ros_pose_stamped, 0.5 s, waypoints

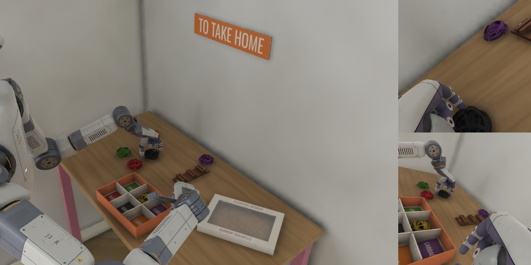R 521 -80 128, -15 40 -91, 40 86 31, 5, tips 15 32 125, 15 62 125, 7 43 74, -10 40 66, -22 39 59. L 553 382 21, 2 -7 -100, -97 -26 0, 40, tips 15 -8 124, 15 -83 125, 6 -44 67, -10 -41 60, -22 -40 54. Base. Camera 288 -907 905, 30 81 -51, 94 -33 3
right_pose: {position: {x: 0.5211, y: -0.0803, z: 0.1276}, orientation: {x: -0.188, y: -0.958, z: -0.185, w: 0.115}}
right_gripper: {position: 0.0055}
right_thumb: {thumb_x: 0.0146, thumb_y: 0.0324, thumb_z: 0.1248}
right_index: {index_x: 0.0155, index_y: 0.0623, index_z: 0.1254}
right_middle: {middle_x: 0.0065, middle_y: 0.0435, middle_z: 0.0741}
right_ring: {ring_x: -0.0099, ring_y: 0.0402, ring_z: 0.0661}
right_little: {little_x: -0.0216, little_y: 0.0394, little_z: 0.0592}
left_pose: {position: {x: 0.5533, y: 0.3817, z: 0.0211}, orientation: {x: 0.793, y: -0.607, z: 0.032, w: 0.022}}
left_gripper: {position: 0.0404}
left_thumb: {thumb_x: 0.0147, thumb_y: -0.0081, thumb_z: 0.1244}
left_index: {index_x: 0.0148, index_y: -0.0833, index_z: 0.1253}
left_middle: {middle_x: 0.0062, middle_y: -0.0437, middle_z: 0.0667}
left_ring: {ring_x: -0.0098, ring_y: -0.0408, ring_z: 0.0601}
left_little: {little_x: -0.0215, little_y: -0.0403, little_z: 0.0543}
base: {forward: 0.0000, left: 0.0000, turn_left: 0.000}

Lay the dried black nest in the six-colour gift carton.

right_pose: {position: {x: 0.5210, y: -0.0804, z: 0.1277}, orientation: {x: -0.188, y: -0.958, z: -0.185, w: 0.115}}
right_gripper: {position: 0.0054}
right_thumb: {thumb_x: 0.0146, thumb_y: 0.0325, thumb_z: 0.1248}
right_index: {index_x: 0.0149, index_y: 0.0628, index_z: 0.1255}
right_middle: {middle_x: 0.0065, middle_y: 0.0434, middle_z: 0.0740}
right_ring: {ring_x: -0.0100, ring_y: 0.0403, ring_z: 0.0658}
right_little: {little_x: -0.0216, little_y: 0.0393, little_z: 0.0591}
left_pose: {position: {x: 0.5264, y: 0.3298, z: 0.0766}, orientation: {x: 0.759, y: -0.650, z: 0.028, w: 0.024}}
left_gripper: {position: 0.0260}
left_thumb: {thumb_x: 0.0150, thumb_y: -0.0142, thumb_z: 0.1244}
left_index: {index_x: 0.0157, index_y: -0.0773, index_z: 0.1253}
left_middle: {middle_x: 0.0062, middle_y: -0.0437, middle_z: 0.0666}
left_ring: {ring_x: -0.0099, ring_y: -0.0408, ring_z: 0.0600}
left_little: {little_x: -0.0214, little_y: -0.0403, little_z: 0.0536}
base: {forward: 0.0001, left: -0.0001, turn_left: 0.000}
